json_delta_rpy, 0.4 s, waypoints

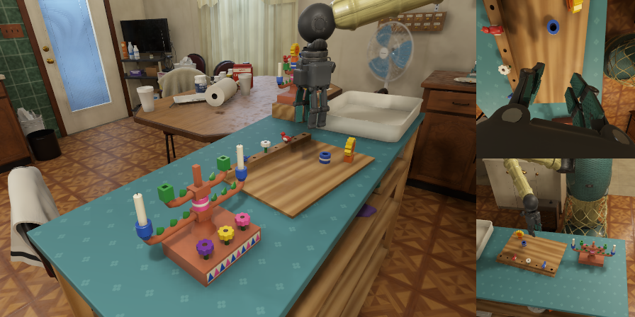R 778 -357 180, 1 1 -100, -84 54 0, 50. Camera 503 370 436, 52 -73 -44, -83 -56 -5

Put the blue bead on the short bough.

{"arm": {"position": {"x": -18.1, "y": -88.2, "z": -67.8}, "rotation": {"roll": -0.2, "pitch": 0.0, "yaw": -5.1}}}
